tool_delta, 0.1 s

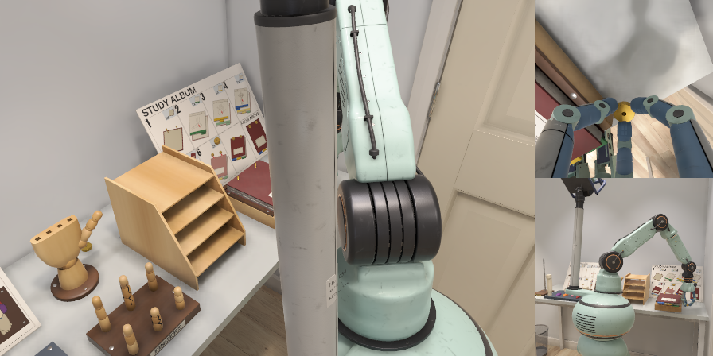R 169 672 943, -1 100 1, 99 1 -17, 20, tips 0 -17 146, 15 9 146, -17 11 146. Base. Camera 1482, 1 59 81, 100 -1 0

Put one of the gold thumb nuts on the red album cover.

R500498450499499476485t500509496i490494495m511493495
